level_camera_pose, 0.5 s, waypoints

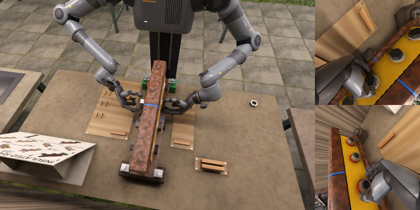R -92 679 424, 99 1 -14, -10 72 -69, 47, tips 17 15 124, 26 78 125, 6 78 125, -13 40 66. L 47 681 405, -99 1 15, 2 -98 20, 46, tips 16 -15 123, 26 -78 125, 6 -77 124, -13 -40 66. Base. Camera 795, 0 86 51, 100 0 0
R477670356599501486490572431047t500500500i500500500m500500500r500500500 L512670351401501515502402520046t500500500i500500500m500500500r500500500 B500500500

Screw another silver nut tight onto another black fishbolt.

R477670356599501484484492402046t500499500r500500499 L510670352401500515493411455047i500499500m500498500r500499500 B500500499
